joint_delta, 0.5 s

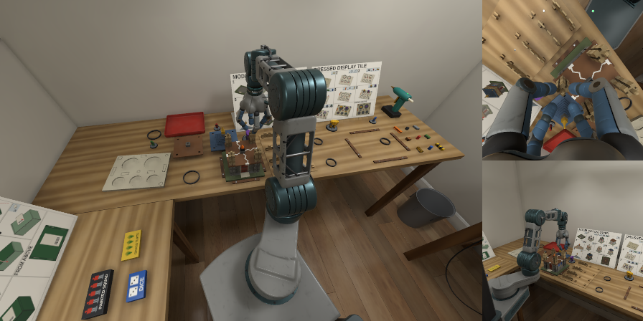R joints 43 -28 13 94 1 73 -88, 549 -209 187, 0 0 -100, 30 95 0, 38, tips 0 -28 157, 29 0 157, 0 28 157, -29 0 158. Torso joints 538. Base. Camera 9 127 706, 57 -30 -76, -46 -89 0

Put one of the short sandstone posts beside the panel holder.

R507491523559498419504486t500507500i491500500m500493500r510500499 B500500500
